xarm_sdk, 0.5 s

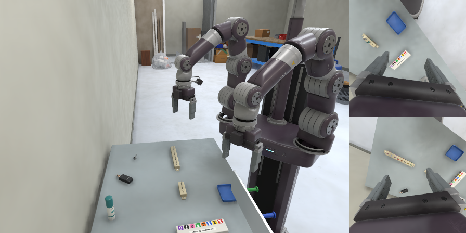R 300 -285 1067, 0 0 -100, 0 100 0, 94. L 410 72 1040, 0 0 -100, 0 100 0, 94. Base. Camera 986 363 1467, -64 -66 -41, -71 70 -1
right.set_servo_cartesian([300.0, -285.1, 1067.4, 180.0, -0.2, -180.0])
right.set_gripper_position(850)
left.set_servo_cartesian([409.6, 72.1, 1039.8, 180.0, -0.2, -180.0])
left.set_gripper_position(850)
base.move(0.0, 0.0, 0.0)

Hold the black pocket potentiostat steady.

right.set_servo_cartesian([298.6, -286.1, 1067.6, 180.0, 0.0, -180.0])
left.set_servo_cartesian([408.3, 71.1, 1040.5, 180.0, 0.0, -180.0])
base.move(65.8, 10.1, -6.7)
